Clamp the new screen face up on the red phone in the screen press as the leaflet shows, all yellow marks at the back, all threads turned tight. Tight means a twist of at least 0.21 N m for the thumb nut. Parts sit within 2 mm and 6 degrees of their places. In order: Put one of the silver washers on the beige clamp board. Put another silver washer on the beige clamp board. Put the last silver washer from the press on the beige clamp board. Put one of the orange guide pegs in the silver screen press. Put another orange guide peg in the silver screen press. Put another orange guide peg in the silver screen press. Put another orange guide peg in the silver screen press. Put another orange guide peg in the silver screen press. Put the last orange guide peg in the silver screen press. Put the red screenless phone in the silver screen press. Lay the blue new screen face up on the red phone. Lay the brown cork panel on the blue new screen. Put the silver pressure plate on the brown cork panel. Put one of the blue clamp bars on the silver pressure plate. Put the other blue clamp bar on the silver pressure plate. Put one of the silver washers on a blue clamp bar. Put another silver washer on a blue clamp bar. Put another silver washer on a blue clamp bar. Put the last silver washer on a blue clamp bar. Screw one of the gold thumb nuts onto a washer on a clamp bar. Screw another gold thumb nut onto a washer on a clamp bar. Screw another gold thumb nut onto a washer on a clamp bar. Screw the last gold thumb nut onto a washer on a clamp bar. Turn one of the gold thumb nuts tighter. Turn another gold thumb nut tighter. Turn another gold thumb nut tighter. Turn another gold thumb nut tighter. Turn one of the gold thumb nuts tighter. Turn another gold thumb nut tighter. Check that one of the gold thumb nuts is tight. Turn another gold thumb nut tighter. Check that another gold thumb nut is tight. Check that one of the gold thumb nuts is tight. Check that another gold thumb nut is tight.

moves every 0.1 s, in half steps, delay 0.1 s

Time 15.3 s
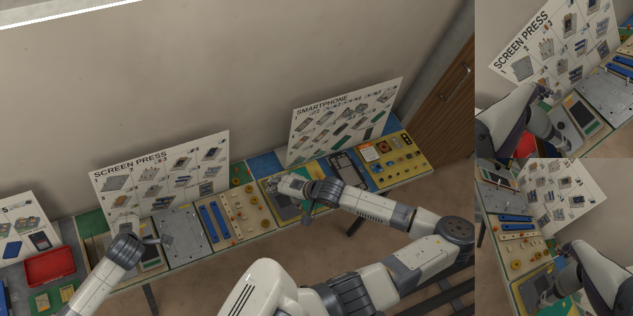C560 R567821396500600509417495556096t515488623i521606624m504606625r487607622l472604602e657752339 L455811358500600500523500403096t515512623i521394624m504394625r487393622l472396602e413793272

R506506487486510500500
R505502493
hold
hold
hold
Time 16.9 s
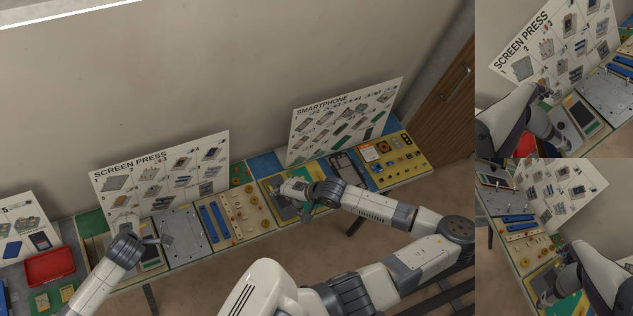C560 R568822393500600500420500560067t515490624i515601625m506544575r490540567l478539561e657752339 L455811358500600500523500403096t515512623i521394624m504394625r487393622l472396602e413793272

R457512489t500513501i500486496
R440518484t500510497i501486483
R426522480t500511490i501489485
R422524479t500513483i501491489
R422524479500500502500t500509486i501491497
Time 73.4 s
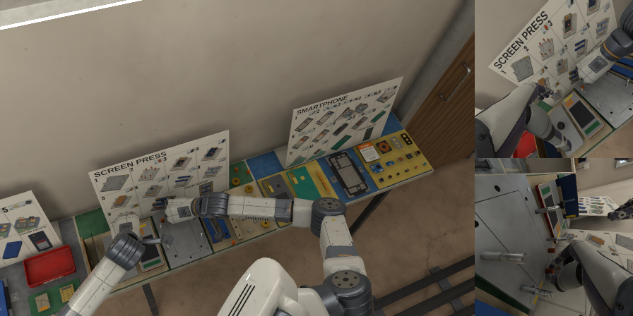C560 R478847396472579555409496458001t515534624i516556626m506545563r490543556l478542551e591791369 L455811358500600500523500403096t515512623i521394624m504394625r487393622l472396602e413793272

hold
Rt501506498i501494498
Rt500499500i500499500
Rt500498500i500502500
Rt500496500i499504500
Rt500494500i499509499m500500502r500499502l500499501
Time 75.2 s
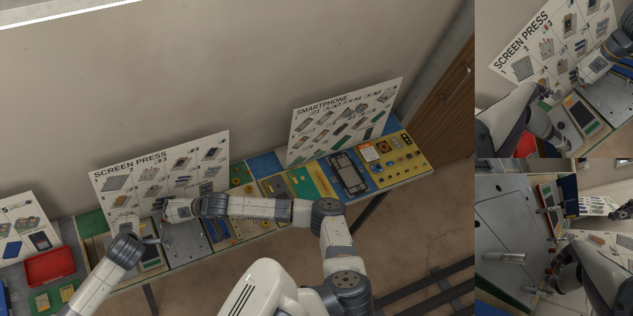C560 R478846396472579555409496458012t515528624i515566625m507543574r490540566l478539559e592790369 L455811358500600500523500403096t515512623i521394624m504394625r487393622l472396602e413793272

R507430495500502500500
R536438479494508497500
R571460463488514496500
R595488450485518495500
R604506446484520497500
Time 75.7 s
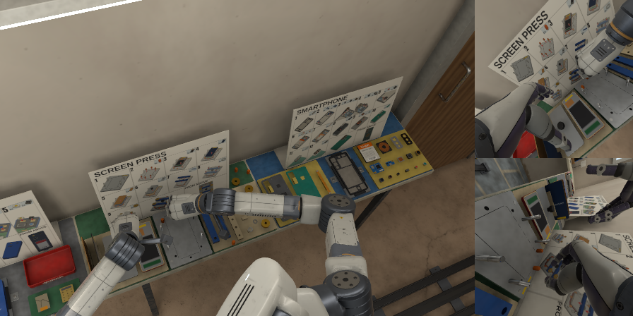C560 R487834391476582553407496464013t515527624i515567625m507544575r490540566l478539560e604788368 L455811358500600500523500403096t515512623i521394624m504394625r487393622l472396602e413793272

R606518444485522495500
R604520444485522495500
R602520446483522495500
R602520446483520495500
R593516452485518495500
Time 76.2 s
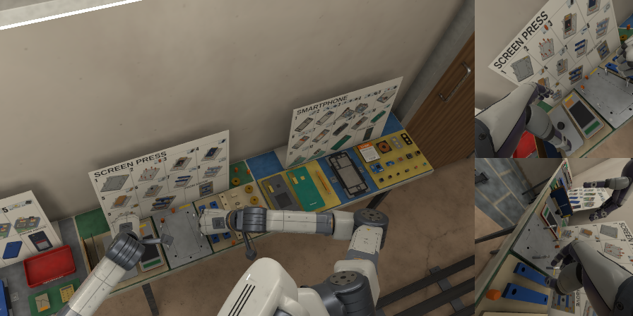C560 R513838378488589544402495482013t515527624i515567625m507544575r490540566l478539560e626788356 L455811358500600500523500403096t515512623i521394624m504394625r487393622l472396602e413793272

R577514460488516496500
R555510470490512498500
R533508481494508499500
R518504491
R511504496498502498500
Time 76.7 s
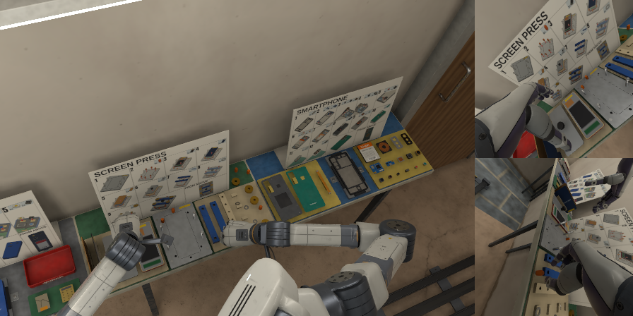C560 R528841370493592538400496493013t515527624i515567625m507544575r490540566l478539560e636784350 L455811358500600500523500403096t515512623i521394624m504394625r487393622l472396602e413793272

hold
hold
hold
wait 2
R500512500
R500524500500500502500
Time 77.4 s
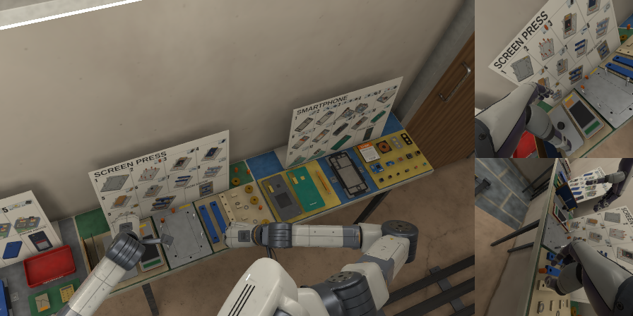C560 R529841370494592538400497493013t515527624i515567625m507544575r490540566l478539560e636784350 L455811358500600500523500403096t515512623i521394624m504394625r487393622l472396602e413793272

R498528500
R498522500
R498514500
hold
R500504500
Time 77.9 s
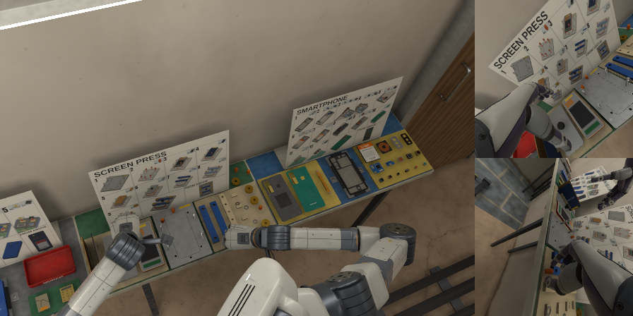C560 R528846370493592537400496493013t515527624i515567625m507544575r490540566l478539560e636786349 L455811358500600500523500403096t515512623i521394624m504394625r487393622l472396602e413793272

hold
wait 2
Rt500506500i500495500
hold
Rt500505500i500495500
Rt500505500i500495500
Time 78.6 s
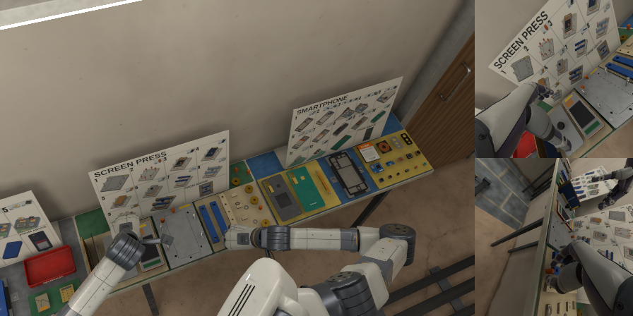C560 R528846370493592537400496493006t515532624i515563625m507544575r490540566l478539560e636786349 L455811358500600500523500403096t515512623i521394624m504394625r487393622l472396602e413793272

Rt500504500i500495500
Rt500504500i501495500
Rt500502499i500498499
Rt501506498i501494498m500500498r500500499l501500499
Rt501510496i502490496m500500497r500500497l501500497
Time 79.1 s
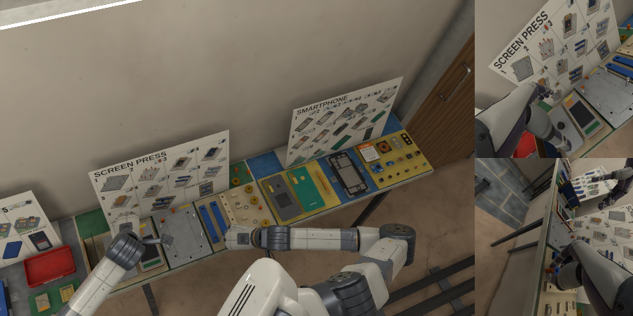C560 R528846370493592537400496493002t515535625i516559626m507544575r490540566l478539560e636786349 L455811358500600500523500403096t515512623i521394624m504394625r487393622l472396602e413793272

Rt501512496i502489496m500500497
Ri502489496m500500497r500500497l501500497
Rm500500497r500500497l501500498
Rm500500497l500500498
Rm500500497r500500497l500500498
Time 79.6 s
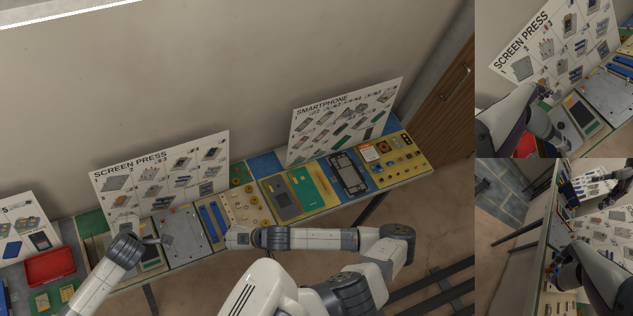C560 R528846370493592537400496493000t515536624i516558625m507544569r490540561l479540555e636786349 L455811358500600500523500403096t515512623i521394624m504394625r487393622l472396602e413793272

hold
Rm500500497r500501497l500501498
R500492500
R500478500m500500497l500501498
R486474498500496500500m500500497r499501498
R459484489500488500500
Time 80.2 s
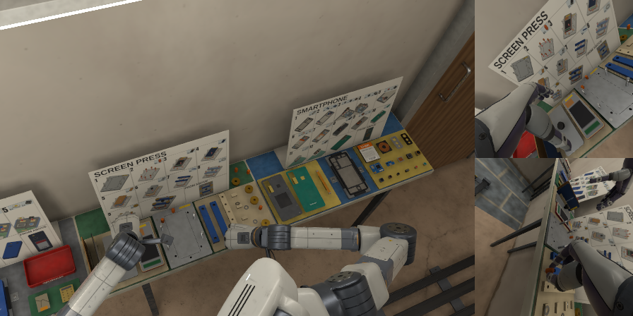C560 R528843370493592537400496493000t515536624i516558625m507544564r490541557l478541552e636785349 L455811358500600500523500403096t515512623i521394624m504394625r487393622l472396602e413793272

R426492482498478500500m500501498r500501499l500501499
R405496477498470500500
R395496475500468500500e407526552
R391498472500466500500e401522551
R393496473500466500500
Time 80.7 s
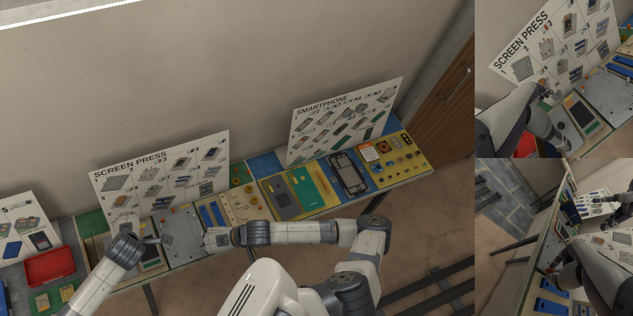C560 R506842364485593535405496470001t515536624i516558625m507545562r490542556l478542551e617791359 L455811358500600500523500403096t515512623i521394624m504394625r487393622l472396602e413794272

R393494473500466500500
R405496477500470500500
R420496481500476500500
R445500487500484500500
R469506493
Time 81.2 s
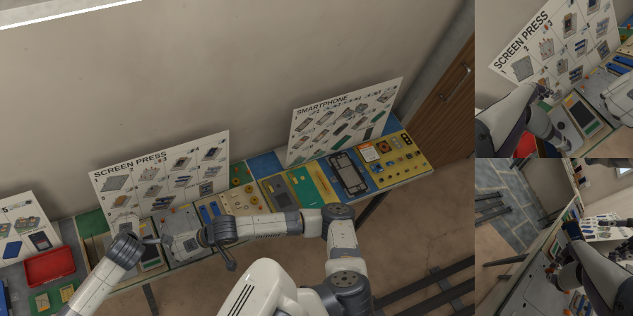C560 R485841358478593531414497450001t515536624i516558625m507545562r490542556l478542551e596793367 L455811358500600500523500403096t515512623i521394624m504394625r487393622l472396602e413793272

R486510498500496502500
R498510500t502511497r499501500
R500506500
hold
hold
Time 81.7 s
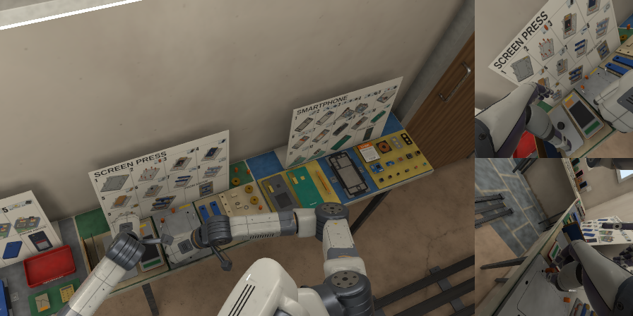C560 R483843358477593530415496448001t516536624i516558625m507545562r490543556l478542551e594794366 L455811358500600500523500403096t515512623i521394624m504394625r487393622l472396602e413794272

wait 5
R500506500
R500510500
R500510500
R500508500
R500506500
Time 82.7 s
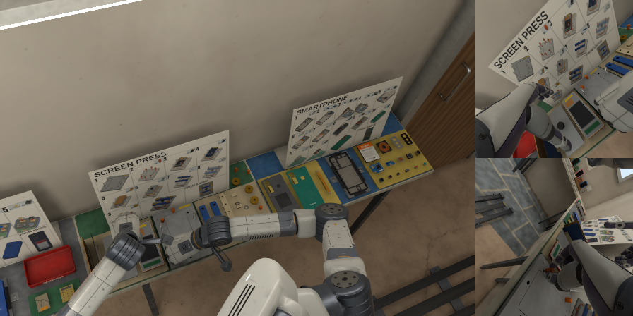C560 R483845358477593530415496448001t516536624i516558625m507545562r490543556l478542551e594794366 L455811358500600500523500403096t515512623i521394624m504394625r487393622l472396602e413794272

R500506500
hold
hold
R500496500
R500492500
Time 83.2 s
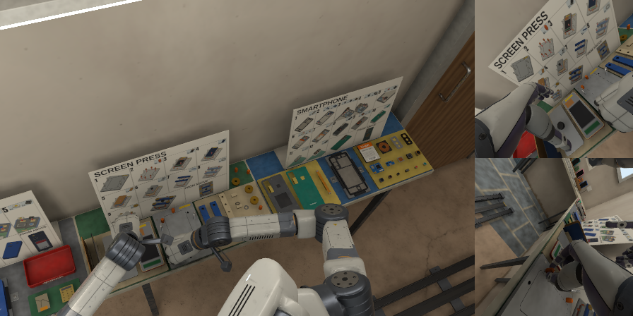C560 R483845358477593530415496448001t515536624i516558625m507545562r490543556l478542551e594794366 L455811358500600500523500403096t515512623i521394624m504394625r487393622l472396602e413794272

R500492500
hold
R500498500
hold
R498500502
hold
